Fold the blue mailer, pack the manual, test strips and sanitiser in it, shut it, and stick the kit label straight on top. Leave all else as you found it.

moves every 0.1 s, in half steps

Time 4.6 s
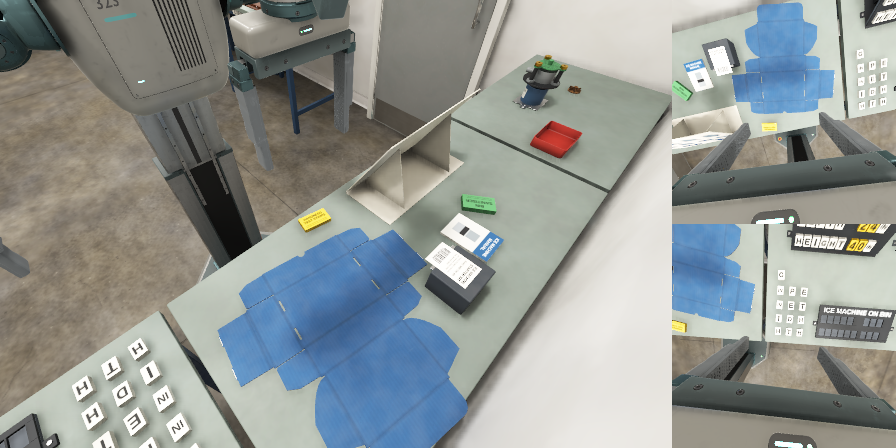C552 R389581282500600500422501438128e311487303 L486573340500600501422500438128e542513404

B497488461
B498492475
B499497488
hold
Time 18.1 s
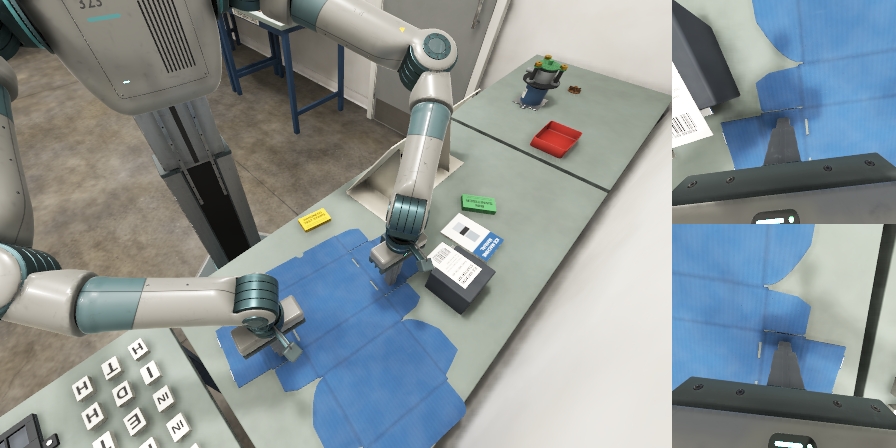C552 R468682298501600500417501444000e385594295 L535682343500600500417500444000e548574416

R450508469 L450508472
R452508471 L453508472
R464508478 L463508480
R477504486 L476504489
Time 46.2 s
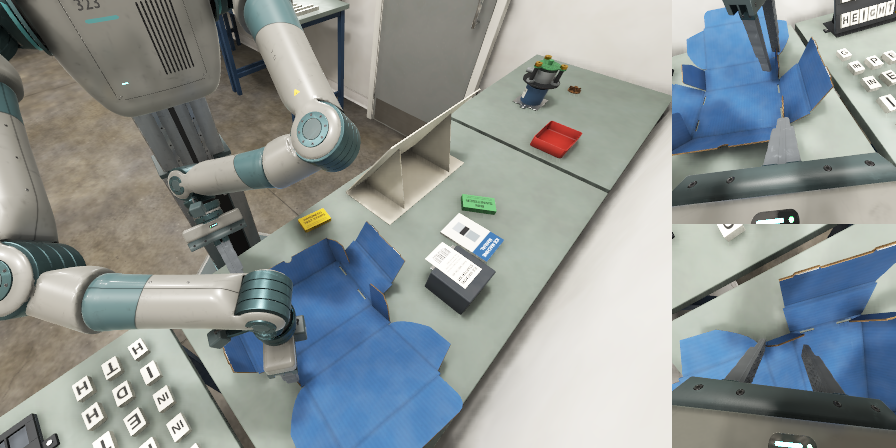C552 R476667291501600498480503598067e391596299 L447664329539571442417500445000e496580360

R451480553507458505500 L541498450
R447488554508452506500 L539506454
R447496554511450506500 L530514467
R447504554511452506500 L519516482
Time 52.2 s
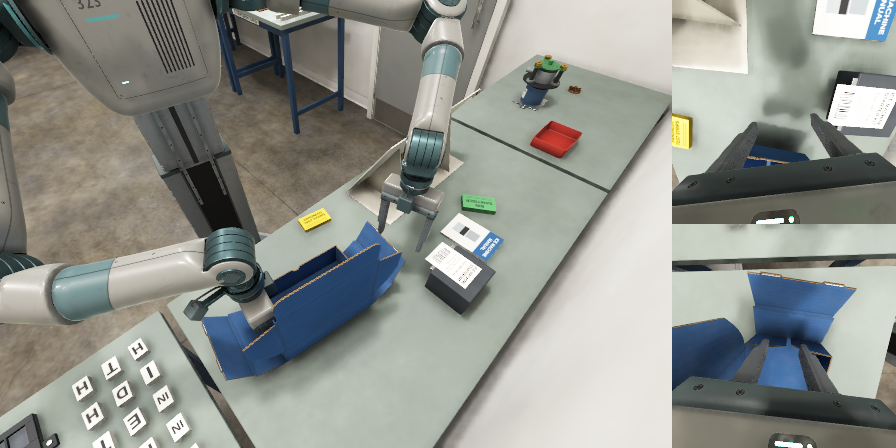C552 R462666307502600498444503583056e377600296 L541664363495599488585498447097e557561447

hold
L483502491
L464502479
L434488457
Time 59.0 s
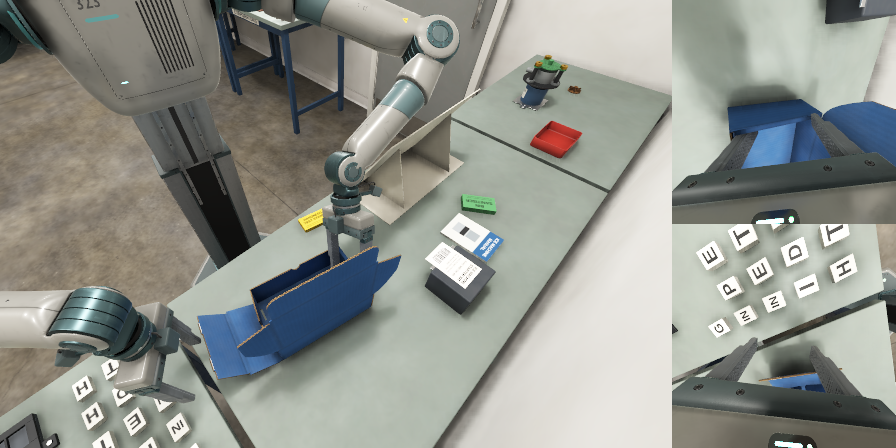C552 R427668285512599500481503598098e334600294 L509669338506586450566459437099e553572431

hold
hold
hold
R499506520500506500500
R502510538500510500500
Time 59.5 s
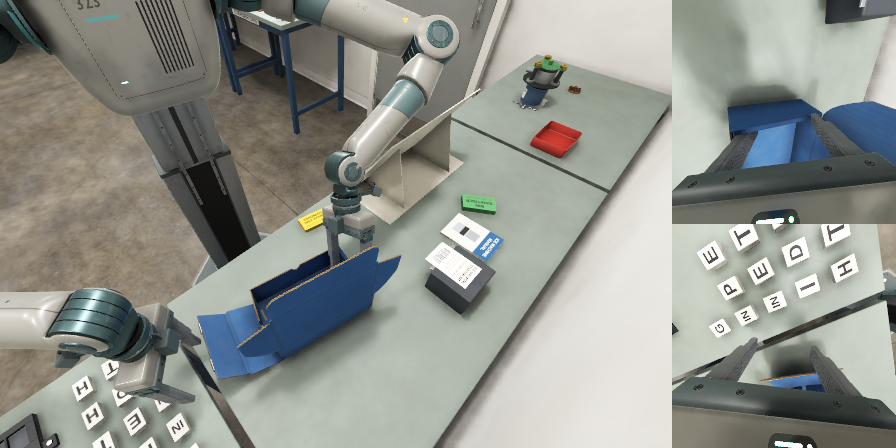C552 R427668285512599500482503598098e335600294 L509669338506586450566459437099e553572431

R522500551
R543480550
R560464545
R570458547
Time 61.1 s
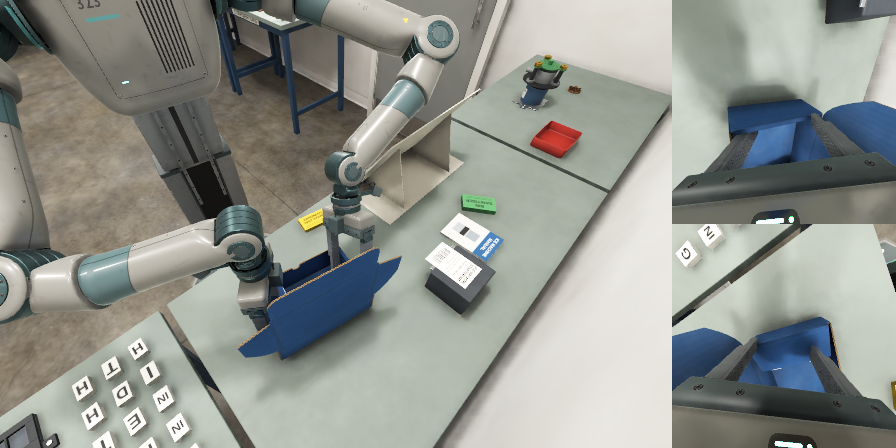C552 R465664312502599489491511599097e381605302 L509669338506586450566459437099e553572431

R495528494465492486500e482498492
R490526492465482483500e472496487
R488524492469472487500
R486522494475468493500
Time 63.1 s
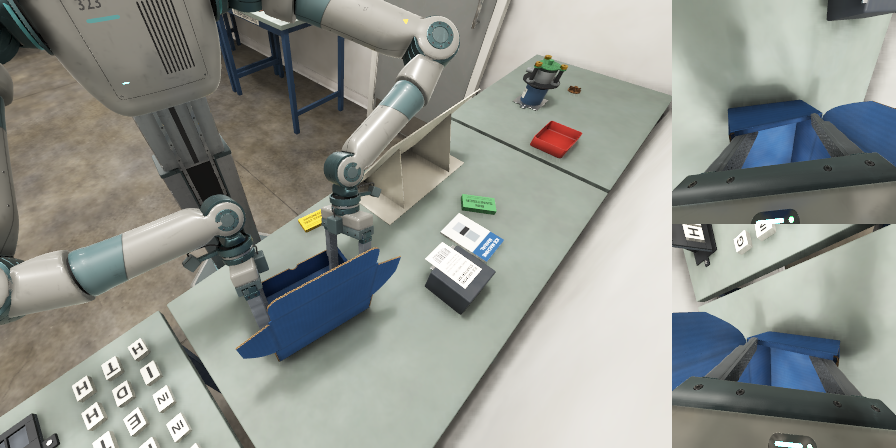C552 R462668309522588458465547581098e375599295 L508669338505586450566460437099e553572430

R483536496513498515500
R486550499511498515500
R486550499
hold
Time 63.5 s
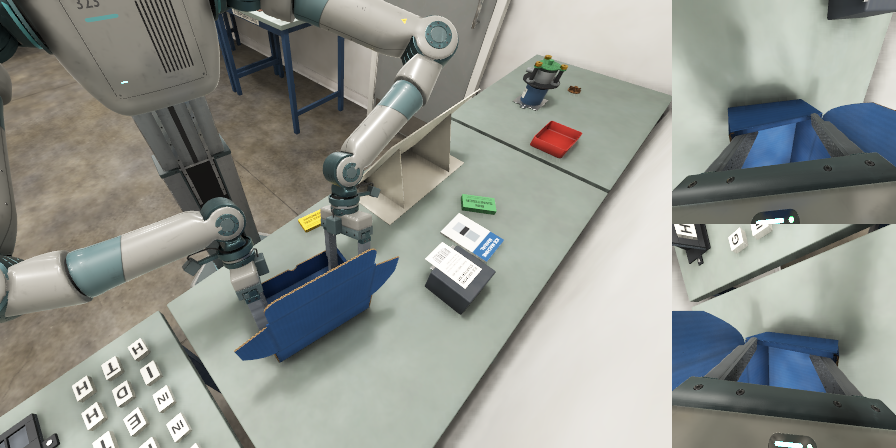C552 R462670309520589459464545582099e375600296 L507669338505586450566459437099e552573430

hold
hold
hold
hold
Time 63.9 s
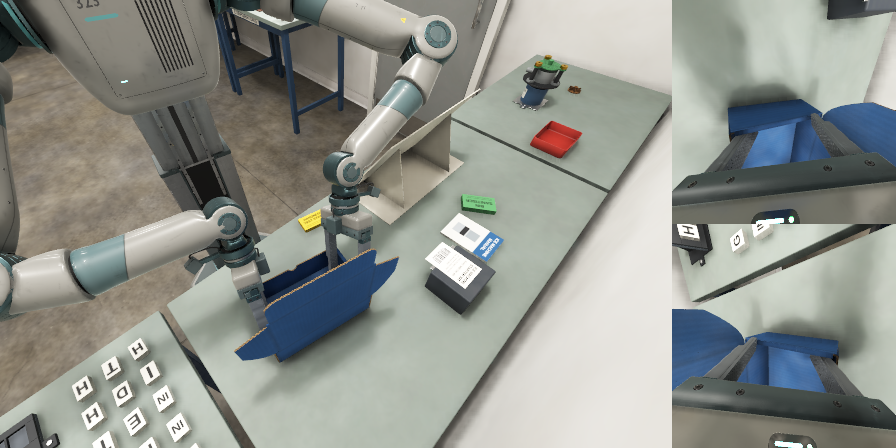C552 R462670309520589458464546581100e375600296 L507669338505586450566459437099e552573430

R503510506515508505500 L505504509509502498500
R516478512516514499500 L505484506509500492500
R525442515520504487500 L503450500509506492500
R519410512522486477500 L500416500507514493500
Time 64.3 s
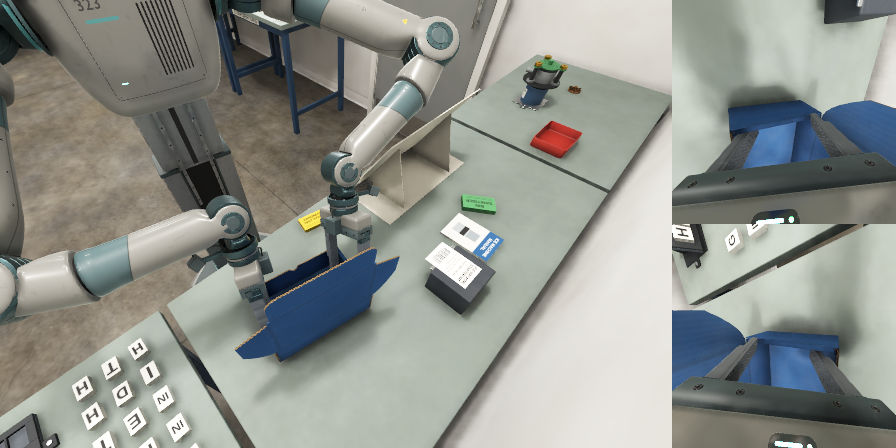C552 R464668310520590461469543585098e377600296 L508667338508587452565459436097e552572429

R487384501520474471500 L511388512506518497500e523408517
R454382491517470471500 L525384534504518499500e526400547
R425402477511478479500 L548404553e526412579
R416430471 L560430559e520432590
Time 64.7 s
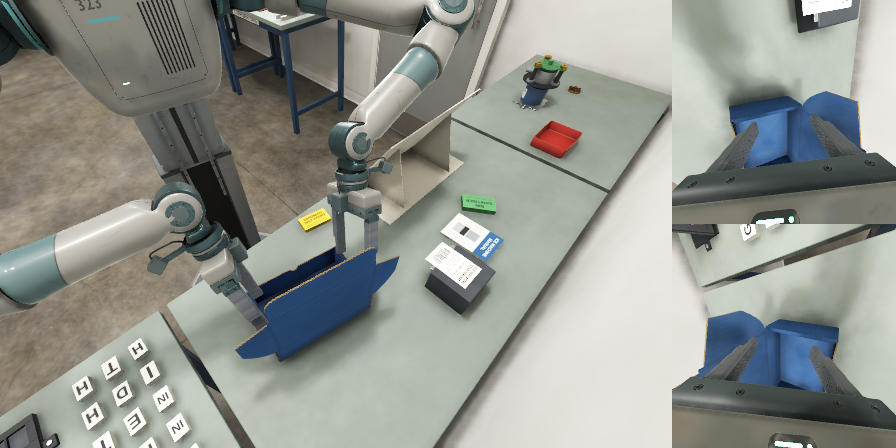C552 R460650309538589473463541584098e359591288 L512650341505588453558460429097e557557435

R434462479 L549462548
R464482487 L530482527
hold
hold
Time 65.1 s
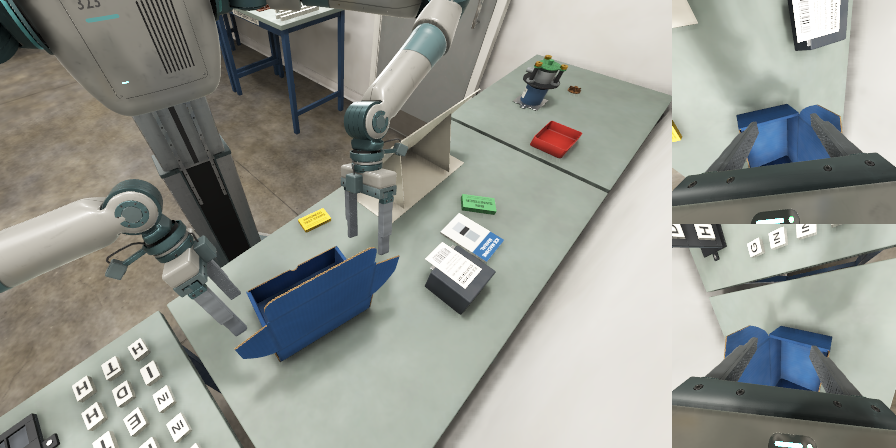C552 R452645306540588475462540583098e349586286 L518645347504589454558460429097e558552444

hold
hold
hold
R497498503
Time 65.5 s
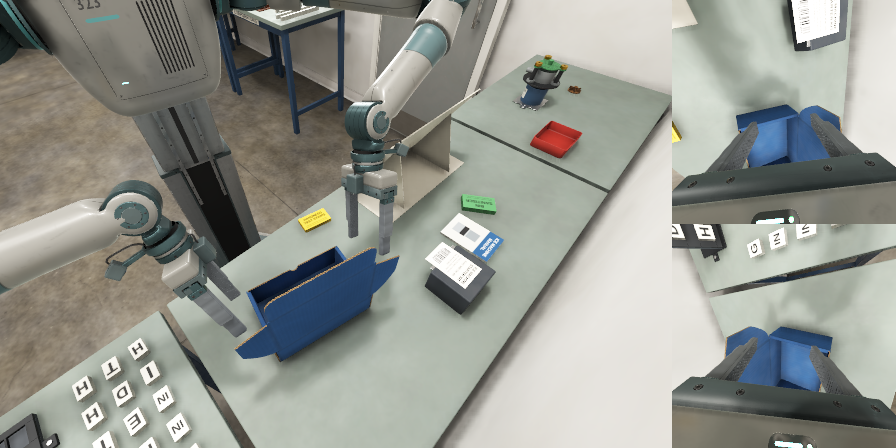C552 R452645306540588475462540583098e349586286 L518645347504589454558460429097e558552444

R497498503 L498500504
hold
R496500501
hold
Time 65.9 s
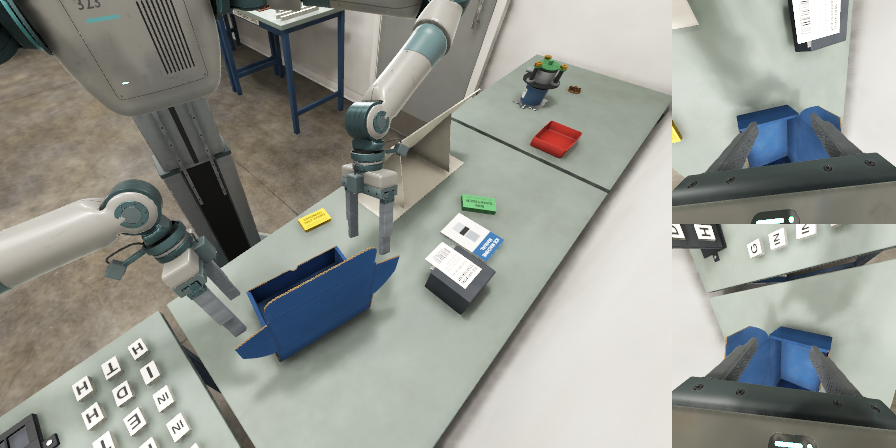C552 R452645306539589475462540583098e349586286 L519645347504589454558460429097e558552444

hold
hold
hold
R509504530501500504496 L520486519503510497509
R520512563505498509500 L545470537506520492526
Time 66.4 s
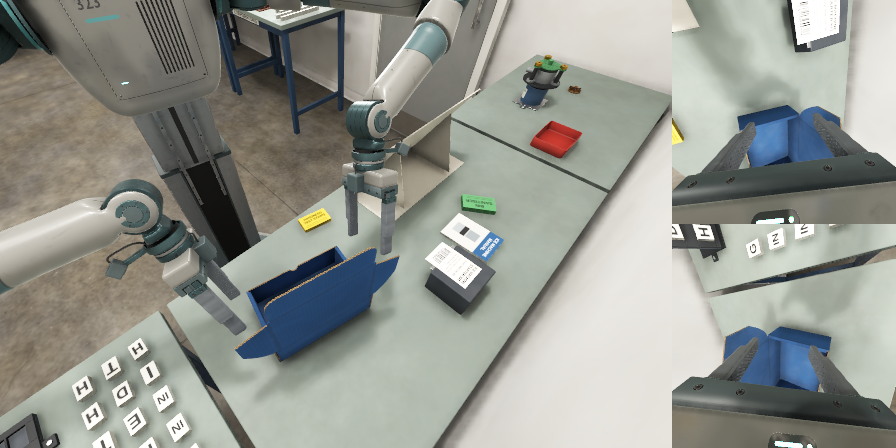C552 R452646307539589476462539584094e349587286 L520645348504589454556460427120e558552445

R535520604508498515496 L578450562509534486500
R545526632511496517500 L600438580514542482503
R551530651510496520496 L613430592515548481500
R553532660512496522500 L619424598517552480500e485442614
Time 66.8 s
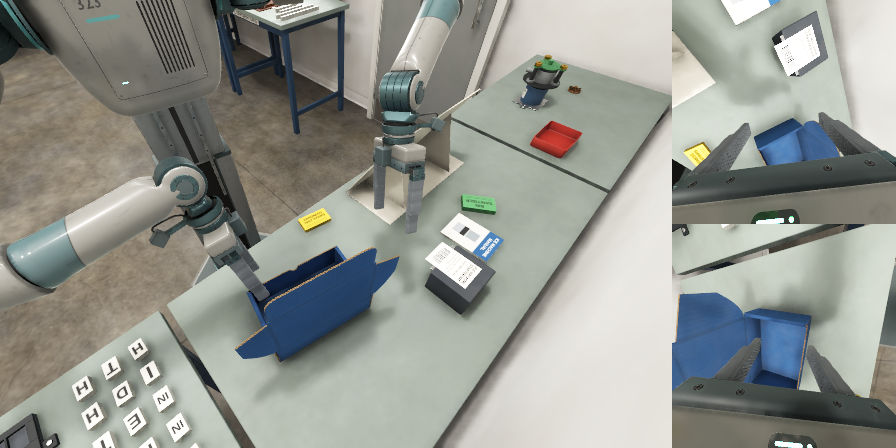C552 R460650328530593481457531585086e367593290 L536635361502592460534462414126e558542460

R553534662512496522496 L620422599517554480500e481456612
R552532661512496522500 L620422596518554478500
R552532661512496522496 L623430596518554478500
R553532662513496520500 L626442591518554478500
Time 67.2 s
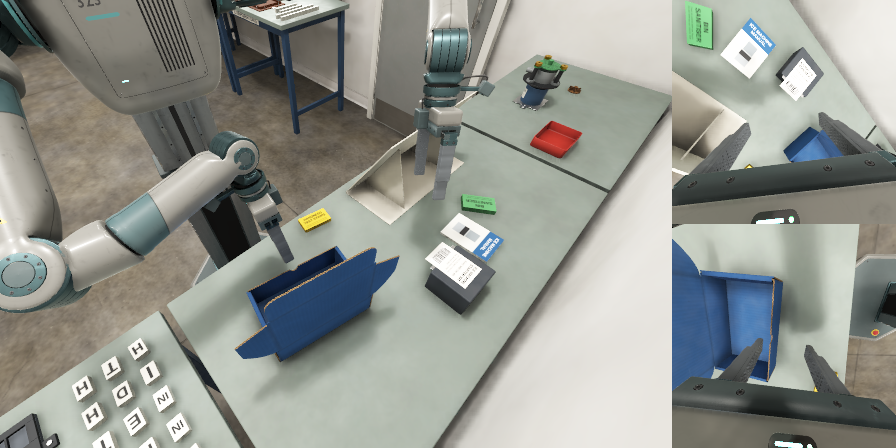C552 R469656354519598488452520585078e391600302 L556623376502595468503468405126e555537478

R553532662513496520496 L628486575518554478500
R555532661513496520500e630512604 L628534554518554478500
R551532657513496520500e627494601 L618588525518554478500e517504447
R550530644512496519500 L605622502517554477500e524508413
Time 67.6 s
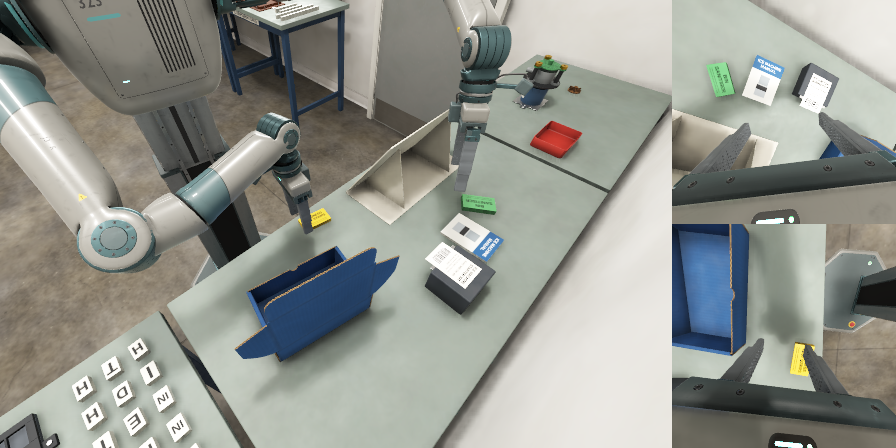C552 R476661376508599494449509585074e412603319 L574627384504597474476476406126e554538481

R541522622509496516500 L596638486517554477500
R531516596508498512500 L589644484518552475500
R516508562e535504550 L583642484517552477500e518556389
R507504531 L577634484514548477500e512568397
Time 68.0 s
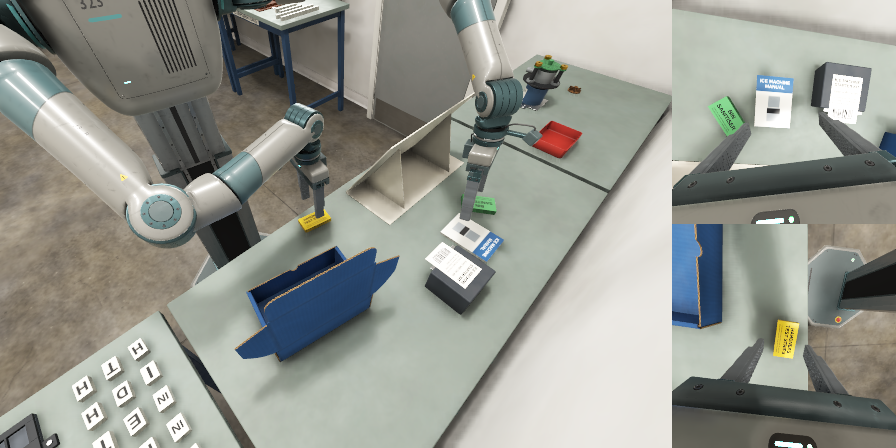C552 R483664394500600499447501585074e424603332 L591652382509598483444491418126e557542465

L563614486512542481500
L547588487509532483500
L527554491506520489500
hold
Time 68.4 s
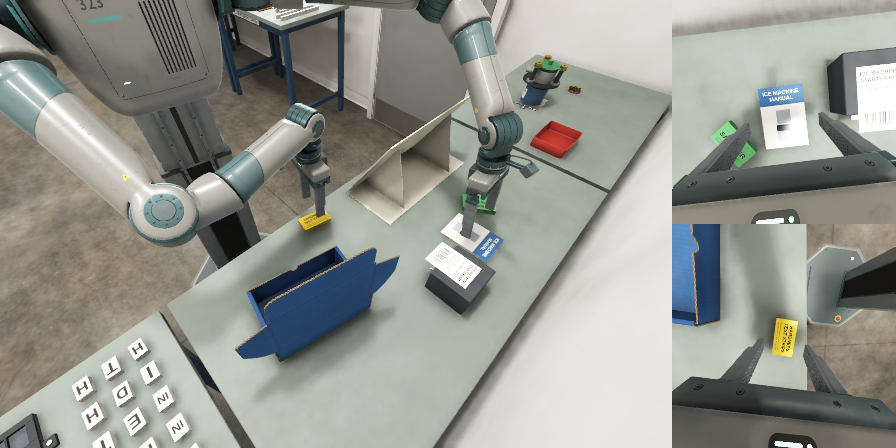C552 R483665395500600499447501585074e425603333 L599665380513598485431499428126e558550453

R496498501
hold
hold
hold
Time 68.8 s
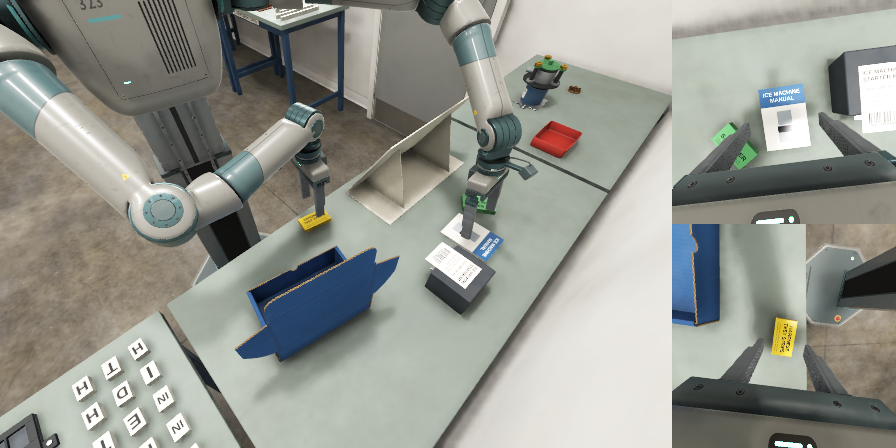C552 R483664395500600499447501585074e425603333 L599667380515598486430500429126e558551452

hold
hold
R499498499 L496496498
R497498497
hold
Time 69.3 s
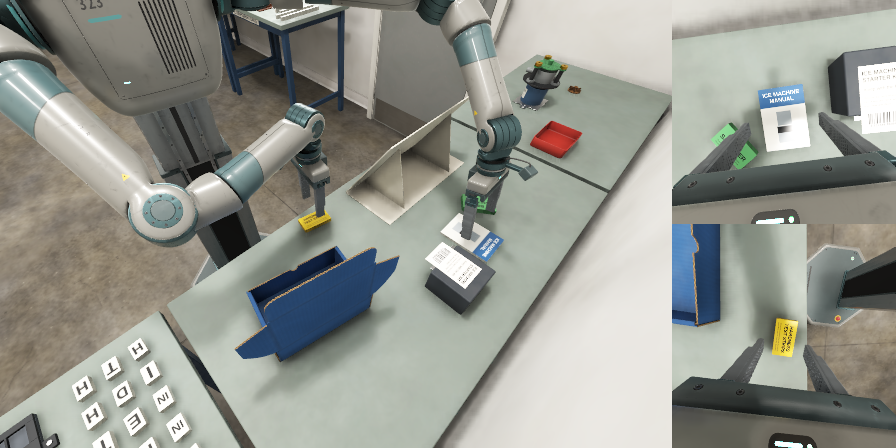C552 R483665394500600499447501585074e425603333 L599667380515598486430500429126e558551452

hold
L497496500
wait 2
R497522503 L497532500
R497546503 L497564500
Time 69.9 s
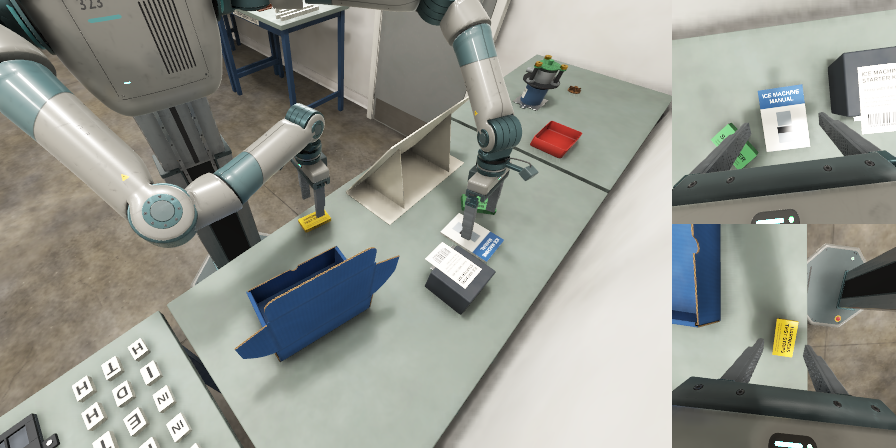C552 R483665394500600499447501585074e424603333 L599667379515598486430500429126e558551452

R496572504 L497588500500502500500
R497582503 L497586500
R497576503 L497560500
R497562503
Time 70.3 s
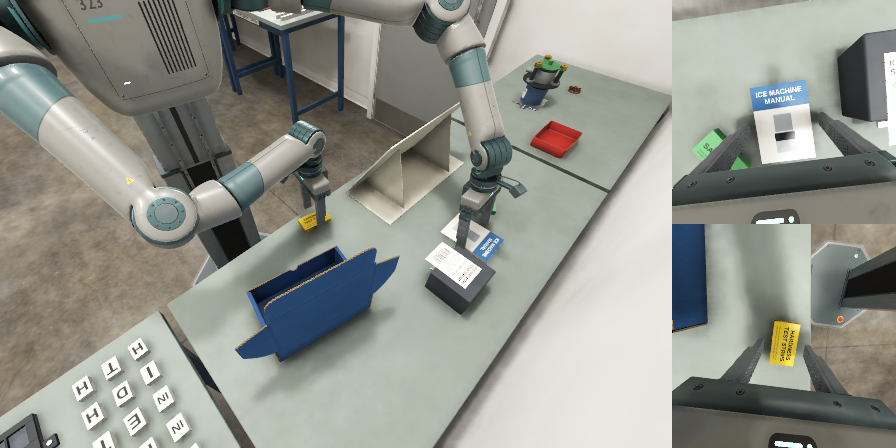C552 R483677395500600499447500585074e422608336 L599681379514598486429500429126e557560446

R496538501
hold
R497506500
L497498503500500500496
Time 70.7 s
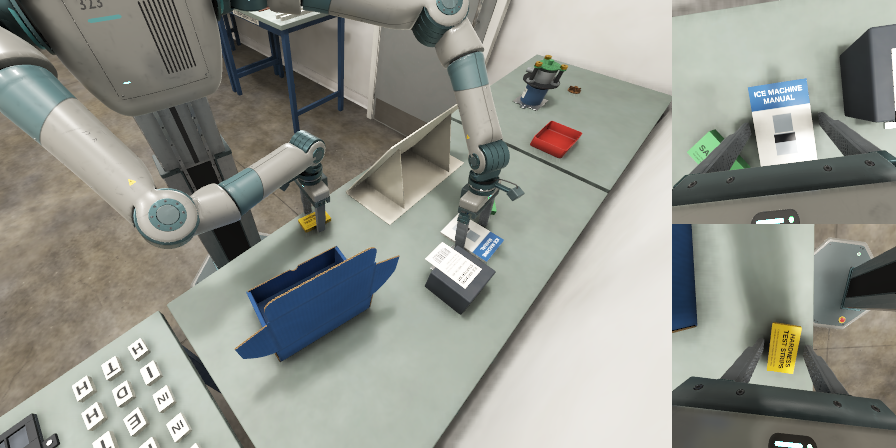C552 R483682395500600499447501585074e421609337 L599682379514598485429500429126e557560446

hold
hold
L496496501500500500496
hold
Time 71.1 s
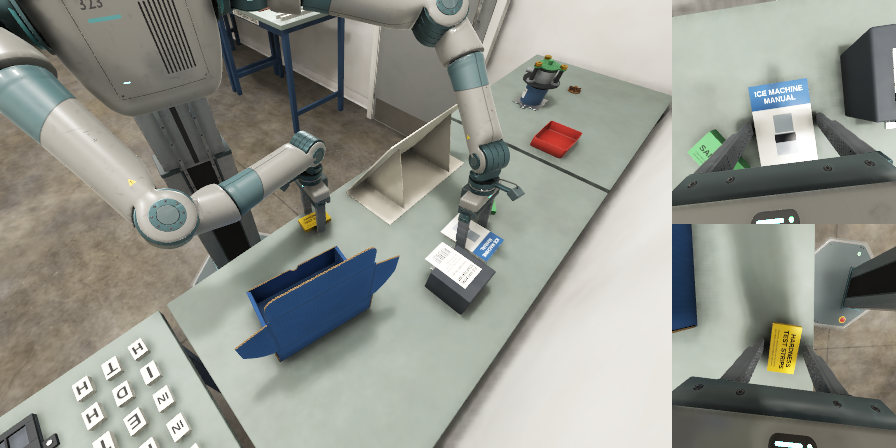C552 R483682395500600499447501585074e421609337 L600682379514598485429500429118e557560446

L497496500500500500496
L497496500
L497496500499500499496
hold
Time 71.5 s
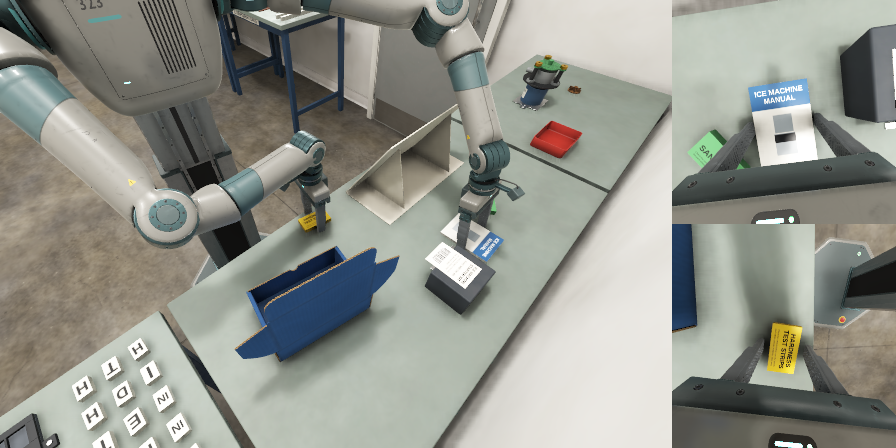C552 R483682395500600499447501585074e421609337 L600682379514598485429500429110e557560446

L496498501500500500496
hold
L497498500500500500496
hold
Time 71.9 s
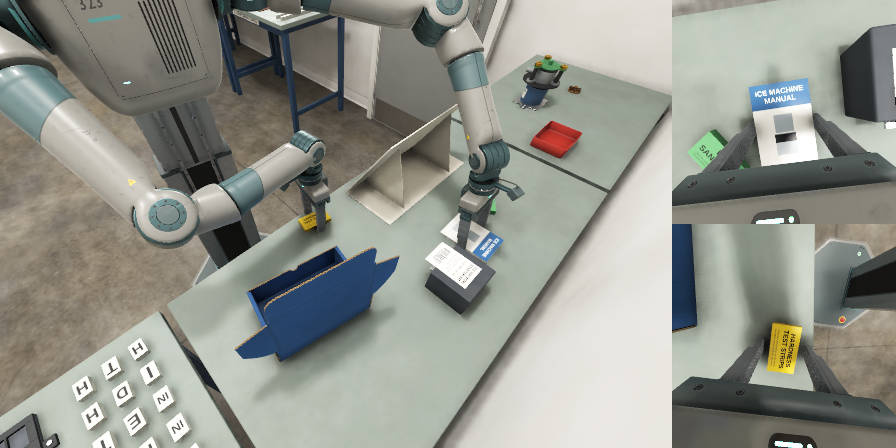C552 R483682395500600499447501585074e421609337 L599682379514598485429500429105e557560446

L496496501500500500496
hold
L496496501500500500496
L496496501500500500505
hold
R496498501500498500496
hold
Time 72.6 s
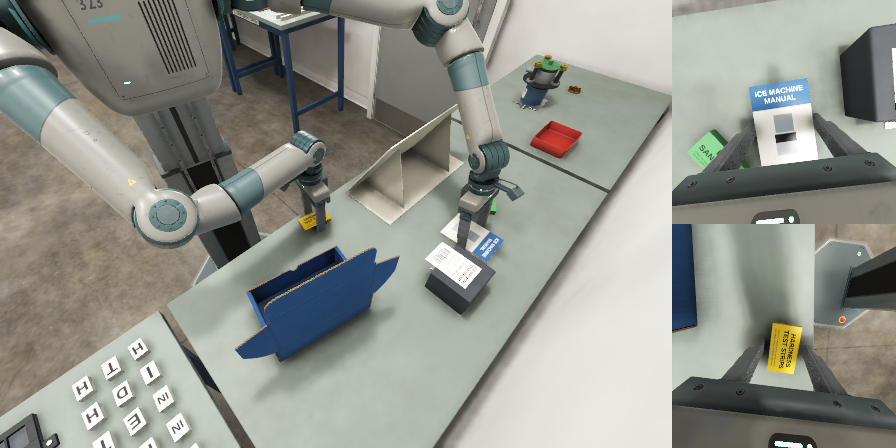C552 R483682395500600499447501585072e421609337 L599682379514598485429500429105e557560446

R497498500500500500496
hold
R497498500500500500496
hold
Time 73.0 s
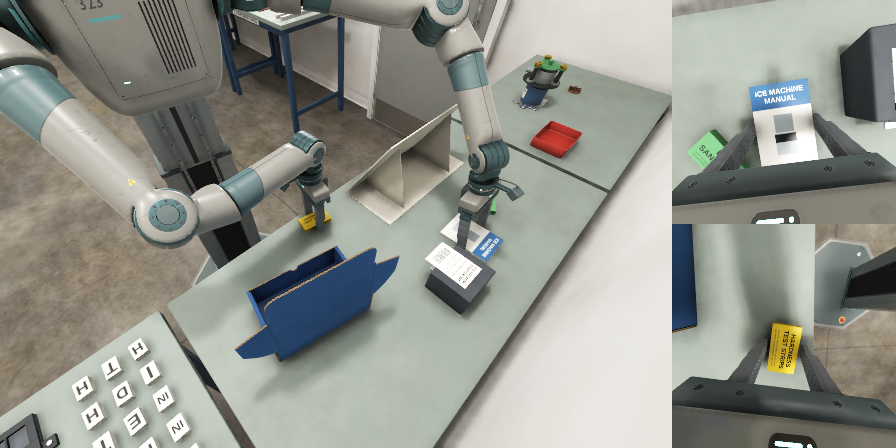C552 R483682395500600499447501585062e421609337 L599682379514598485429500429105e557560446

R499498501500500500496
R499498501
R499498501500500500496
hold
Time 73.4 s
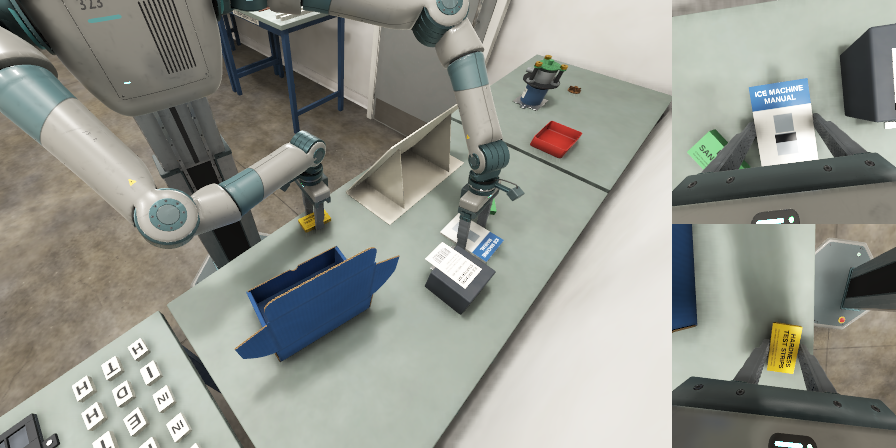C552 R483682395500600500447500585054e421609337 L599682379514598485429500429105e557560446

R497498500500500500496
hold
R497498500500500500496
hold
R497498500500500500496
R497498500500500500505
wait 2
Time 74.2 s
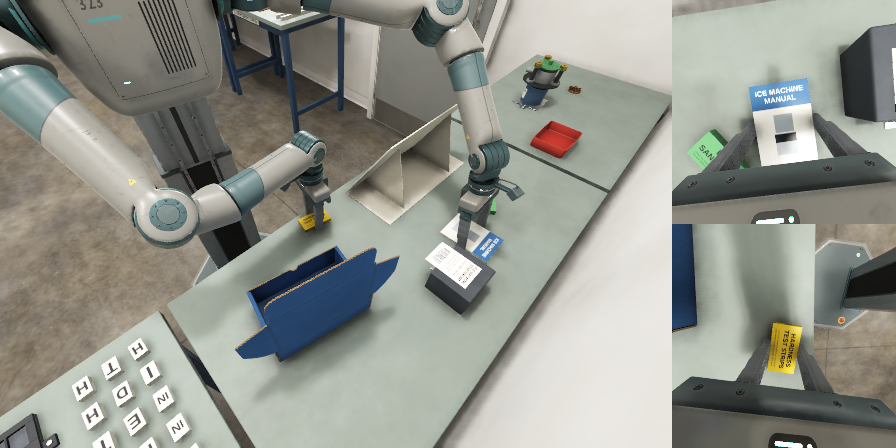C552 R483682395500600500447500585049e421609337 L599682379514598485429500429105e557560446

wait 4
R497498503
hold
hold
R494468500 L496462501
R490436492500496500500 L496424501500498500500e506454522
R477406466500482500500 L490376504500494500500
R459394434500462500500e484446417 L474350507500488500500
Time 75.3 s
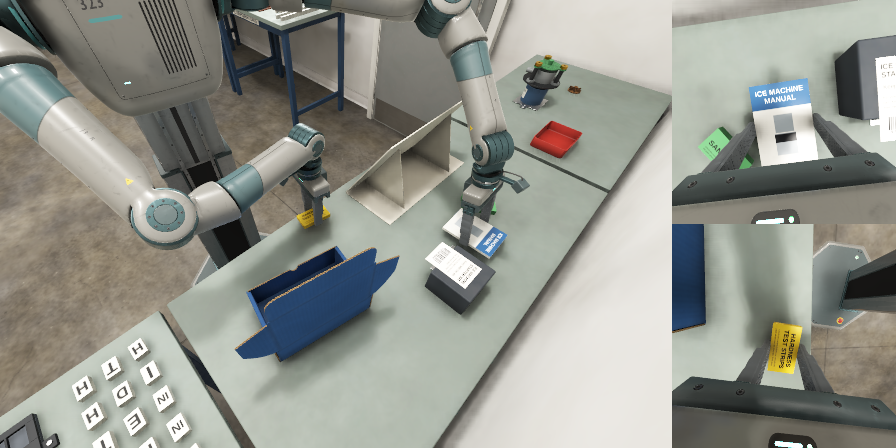C552 R482675394500600500445500583049e422606334 L599674379515598485430500429105e558554449

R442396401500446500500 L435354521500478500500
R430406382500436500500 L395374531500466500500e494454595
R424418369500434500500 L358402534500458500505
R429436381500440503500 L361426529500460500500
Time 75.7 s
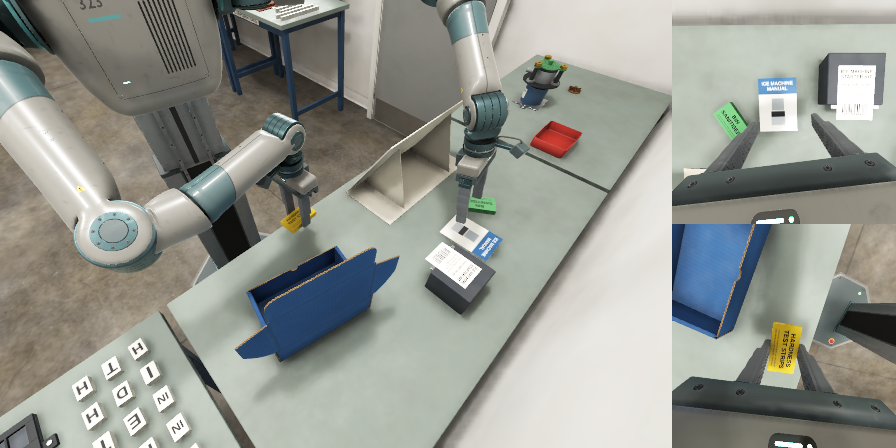C552 R473660377501600500421501562049e414596315 L586653383517598488442500419097e558545464

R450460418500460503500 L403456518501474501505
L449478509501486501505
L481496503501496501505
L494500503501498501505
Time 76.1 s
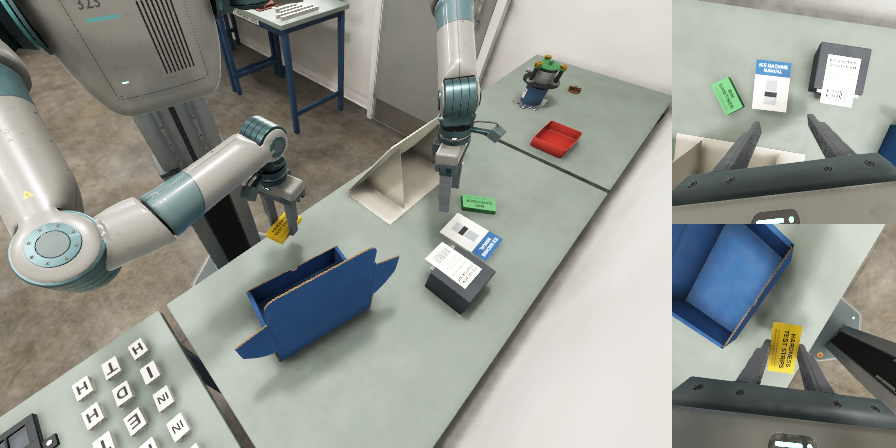C552 R467655366500600500412500547049e408589305 L574647385518598490452500412087e557543469

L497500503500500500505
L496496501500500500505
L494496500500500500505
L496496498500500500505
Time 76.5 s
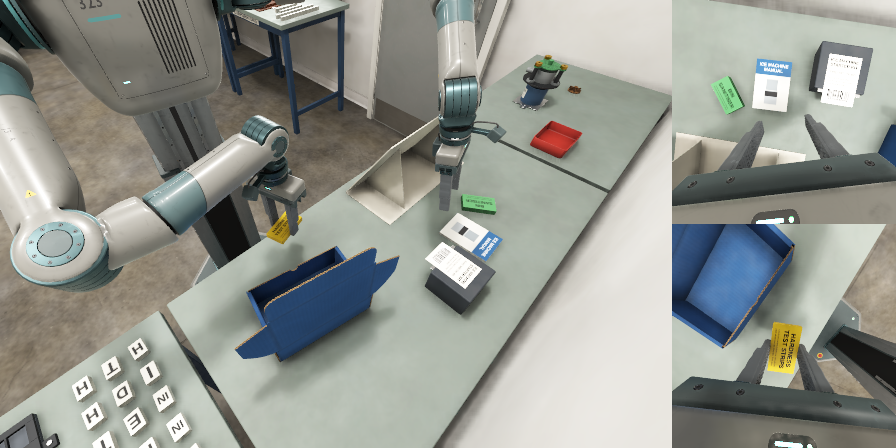C552 R467655367500600500412500547049e408589305 L574647385518598490452500412077e557544469

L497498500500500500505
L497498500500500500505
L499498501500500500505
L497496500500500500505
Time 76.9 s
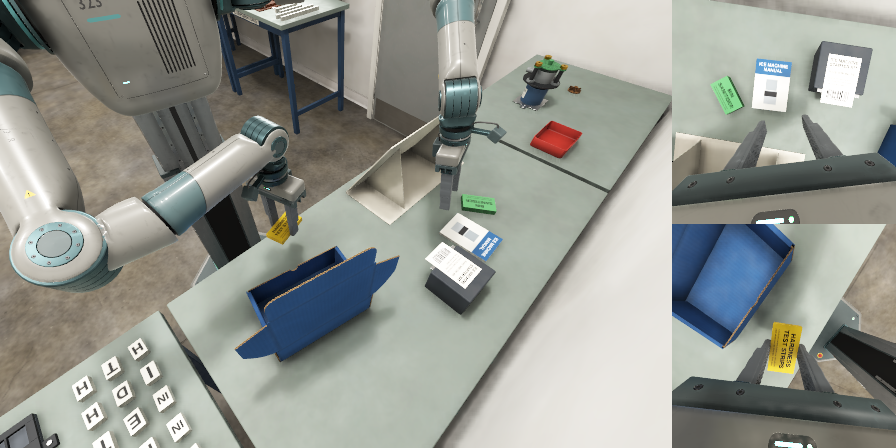C552 R467655366500600500412500547049e408589305 L575647385518598490452500412067e557544468

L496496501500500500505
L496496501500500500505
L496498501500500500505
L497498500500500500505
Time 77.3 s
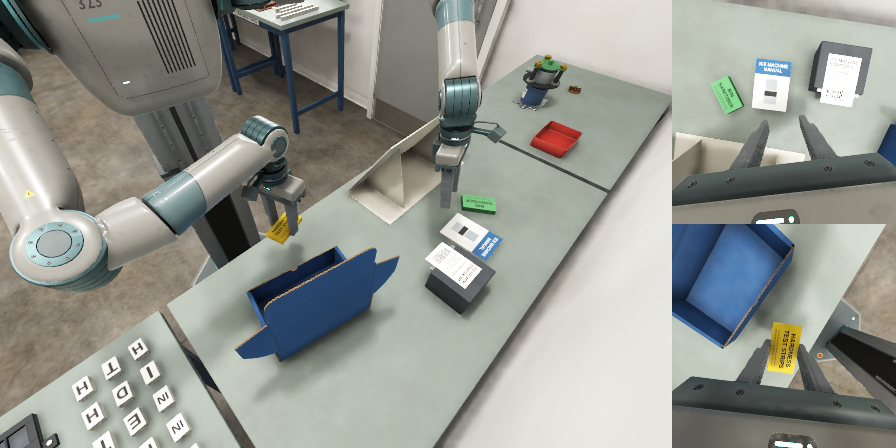C552 R467655366500600500412500547049e408589305 L574647385518598490452500412057e557544468

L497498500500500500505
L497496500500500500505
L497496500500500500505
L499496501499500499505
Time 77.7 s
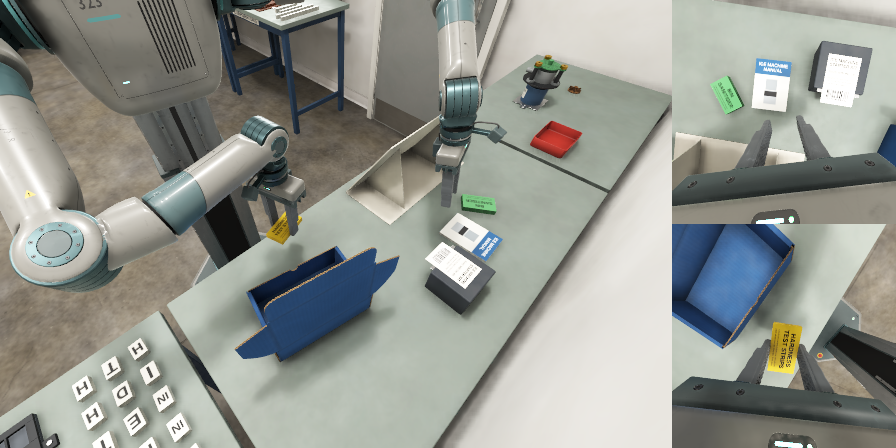C552 R467655366500600500412500547049e408589305 L574647385517598490452500412047e557544468

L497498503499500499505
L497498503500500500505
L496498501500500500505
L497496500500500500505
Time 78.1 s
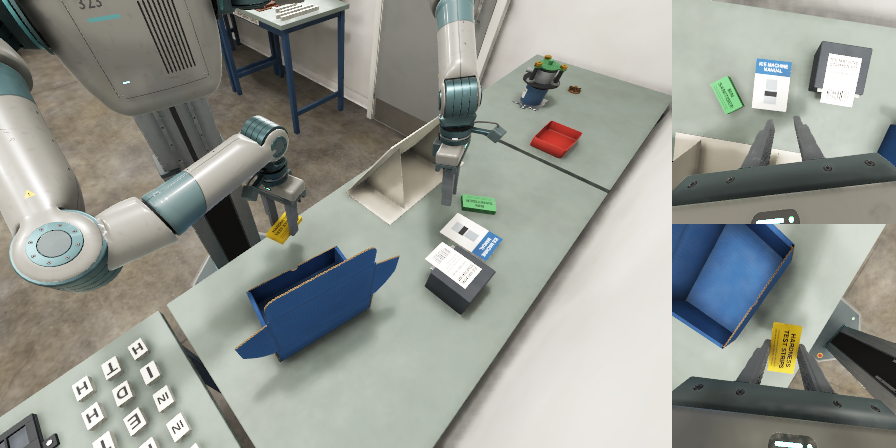C552 R467655366500600500412500547049e408589305 L575647385518598490452500412037e557544469

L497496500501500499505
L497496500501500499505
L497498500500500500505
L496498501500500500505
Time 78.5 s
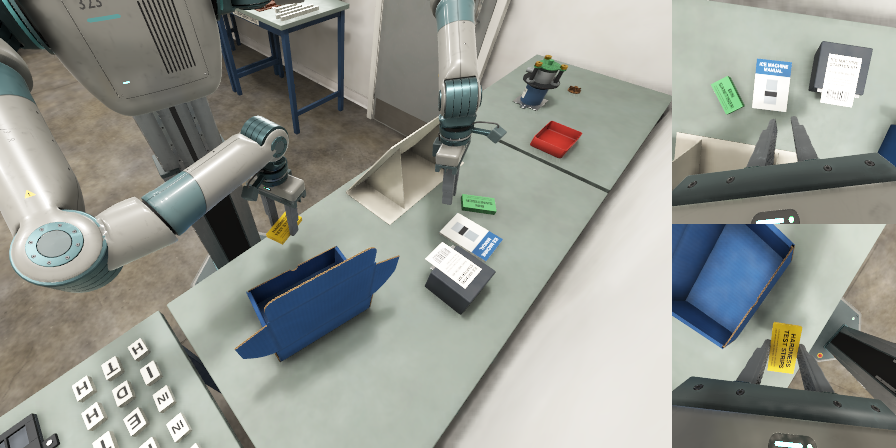C552 R467655366500600500412500547049e408589305 L575647385518598491452500412027e557544468

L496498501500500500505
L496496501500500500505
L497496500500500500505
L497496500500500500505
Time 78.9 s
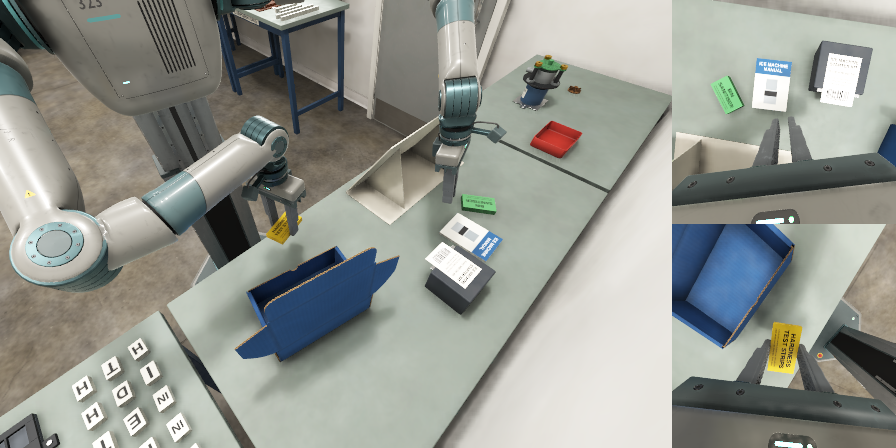C552 R467655366500600500412500547049e408589305 L574647385518598490452500412017e557544468

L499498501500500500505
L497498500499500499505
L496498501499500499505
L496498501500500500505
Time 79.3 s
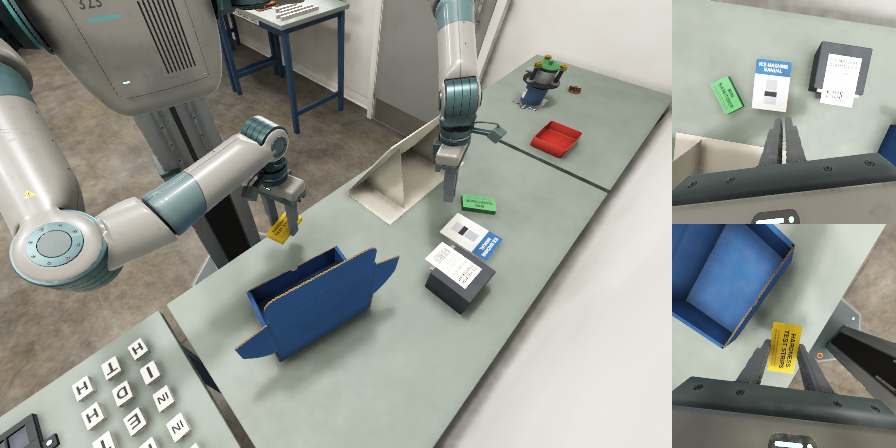C552 R467655366500600500412500547049e408589305 L574647385518598490452500412007e557544468

L497496503500500500505
R491498490500494500504 L509504498503504503540
R477496466500484500500 L533520492505512506540
R461494436500470500500 L560542486509520513540
